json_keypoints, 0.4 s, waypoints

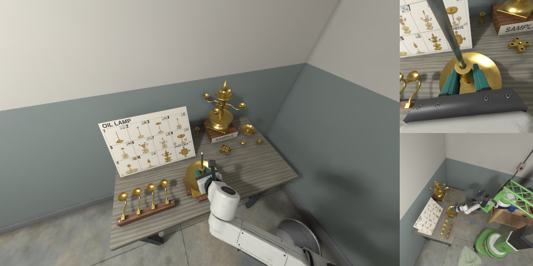R 803 253 115, 66 43 -61, 55 -84 0, 32. Base. Head 10 47. Camera 520 209 689, 67 12 -73, 18 -98 0
{"arm": {"points": [723.5, 201.0, 188.0, 788.7, 275.1, 115.0, 817.5, 231.2, 115.0]}, "base": [0.0, 0.0, 0.000], "head": [0.182, 0.825]}

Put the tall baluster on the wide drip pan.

{"arm": {"points": [723.8, 200.5, 184.2, 782.8, 283.5, 110.7, 823.1, 222.0, 110.5]}, "base": [-0.3, 0.0, 0.000]}
